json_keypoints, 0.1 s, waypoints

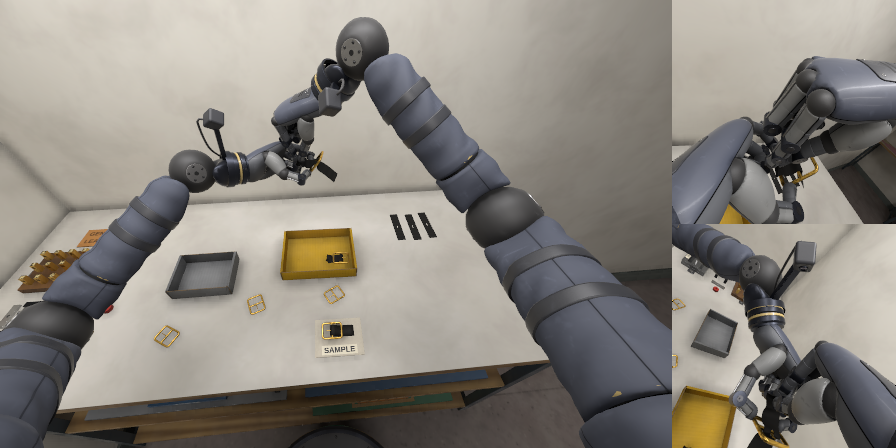R 589 79 340, 13 5 -99, 23 97 8, 0, tips 13 40 125, 17 51 125, 7 44 67, -10 42 60, -21 41 54. L 588 45 310, -12 -94 -33, -99 12 0, 21, tips 18 -22 107, 17 -70 108, 6 -45 63, -10 -43 56, -22 -42 51. Base. Head 0 46. Camera 131 0 620, 69 0 -72, 0 -100 0
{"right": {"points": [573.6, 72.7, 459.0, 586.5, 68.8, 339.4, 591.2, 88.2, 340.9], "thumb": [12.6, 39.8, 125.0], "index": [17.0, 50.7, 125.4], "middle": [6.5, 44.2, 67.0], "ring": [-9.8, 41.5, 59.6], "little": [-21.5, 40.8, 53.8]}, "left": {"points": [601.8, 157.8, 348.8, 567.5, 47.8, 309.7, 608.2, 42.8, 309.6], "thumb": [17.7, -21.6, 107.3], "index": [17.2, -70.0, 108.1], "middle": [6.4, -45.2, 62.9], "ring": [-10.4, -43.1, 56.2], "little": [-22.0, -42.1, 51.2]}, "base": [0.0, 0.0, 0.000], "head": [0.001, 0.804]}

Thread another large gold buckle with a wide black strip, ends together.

{"right": {"points": [573.8, 72.5, 458.8, 584.5, 61.4, 338.5, 593.0, 95.5, 341.3], "thumb": [14.7, 24.2, 124.0], "index": [14.9, 69.7, 125.5], "middle": [6.6, 43.5, 73.8], "ring": [-9.8, 38.8, 63.8], "little": [-20.7, 38.8, 58.4]}, "left": {"points": [601.2, 157.5, 350.0, 574.6, 46.8, 309.9, 600.2, 43.7, 309.8], "thumb": [17.7, -30.6, 104.3], "index": [18.8, -60.2, 104.1], "middle": [6.4, -45.3, 63.6], "ring": [-9.7, -42.4, 57.5], "little": [-21.2, -41.3, 51.8]}, "head": [0.001, 0.798]}
